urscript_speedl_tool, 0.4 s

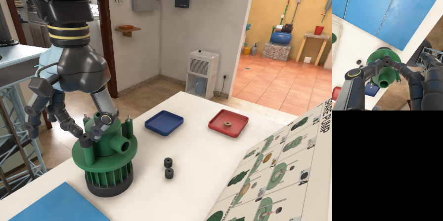R -161 255 347, -5 100 1, -98 -5 18, 15, tips 0 -23 176, 30 94 176, 0 15 176, -30 94 176. Base. Camera 467, 2 51 86, 100 -3 0

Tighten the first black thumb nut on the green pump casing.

speedl(in_tool([0.000, 0.000, 0.000, 0.02, 0.01, 0.05]), a=5)
rq_move(253)
set_thumb([0.000, -0.017, 0.007])
set_index([0.000, 0.033, -0.015])
set_middle([0.000, 0.028, 0.011])
set_ring([0.000, 0.033, -0.015])
set_base([0.000, 0.000, 0.000])
